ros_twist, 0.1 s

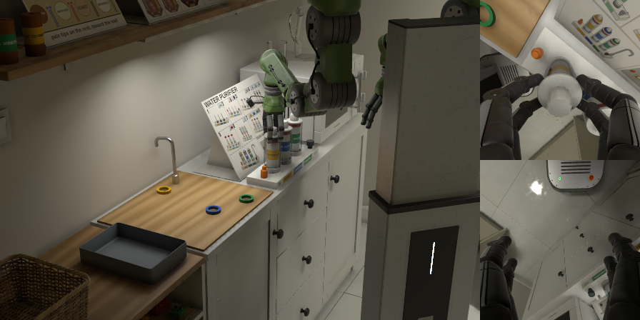R 367 -131 1031, 0 0 -100, 0 100 0, 126, tips 18 -74 147, 18 74 147, -18 74 147, -18 -74 147. L 529 206 957, 0 0 -100, 99 -14 0, 43, tips 19 29 146, 18 -30 146, -18 -30 146, -18 29 146. Base. Camera -1525 891 1749, 89 -25 -38, -27 -96 -1

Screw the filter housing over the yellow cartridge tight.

right_twist: {linear: {x: 0.000, y: 0.000, z: 0.000}, angular: {x: 0.00, y: 0.00, z: 0.00}}
right_gripper: {position: 0.126}
right_thumb: {thumb_x: 0.000, thumb_y: 0.000, thumb_z: 0.000}
right_index: {index_x: 0.000, index_y: 0.000, index_z: 0.000}
right_middle: {middle_x: 0.000, middle_y: 0.000, middle_z: 0.000}
right_ring: {ring_x: 0.000, ring_y: 0.000, ring_z: 0.000}
left_twist: {linear: {x: 0.000, y: 0.000, z: 0.000}, angular: {x: 0.08, y: 0.04, z: -1.90}}
left_gripper: {position: 0.028}
left_thumb: {thumb_x: 0.000, thumb_y: 0.000, thumb_z: 0.000}
left_index: {index_x: 0.000, index_y: 0.000, index_z: 0.000}
left_middle: {middle_x: 0.000, middle_y: 0.000, middle_z: 0.000}
left_ring: {ring_x: 0.000, ring_y: 0.000, ring_z: 0.000}
cmd_vel: {linear: {x: 0.000, y: 0.000}, angular: {z: 0.00}}
